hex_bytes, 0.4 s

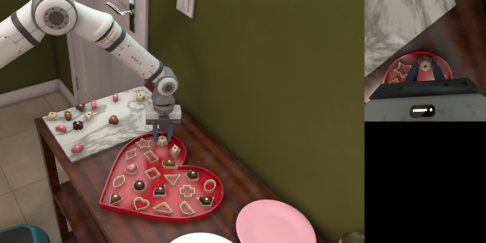R -2 846 958, 1 100 0, 100 -1 9, 35. Base. Camera 1657, 5 63 78, 100 -8 0

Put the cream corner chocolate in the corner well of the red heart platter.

7F87EE71E800800800ACF800800800
